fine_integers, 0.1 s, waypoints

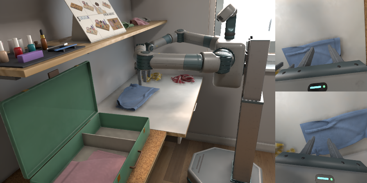R 699 -104 157, 13 -1 -99, 39 92 5, 54. L 636 111 187, 0 0 -100, 10 100 0, 61. Base. Camera -26 1497 738, 42 -82 -38, -90 -43 -7
69917,-10361,15675,6074,29490,310,5390,63618,11116,18723,-1547,-31357,40,6107,0,0,0

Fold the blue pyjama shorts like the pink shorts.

69600,-10557,14976,9004,29066,670,5390,63690,11764,18723,-1556,-31356,31,6107,8,-3,0
